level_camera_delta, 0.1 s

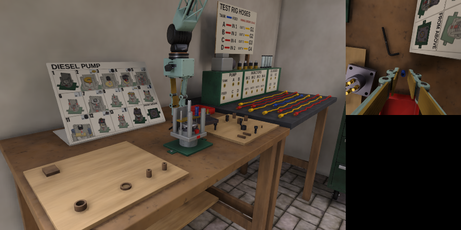R 26 249 997, 0 100 0, -69 0 72, 28. Camera 283, 0 26 97, 100 -1 0

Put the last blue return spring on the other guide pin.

R500500500500500500479
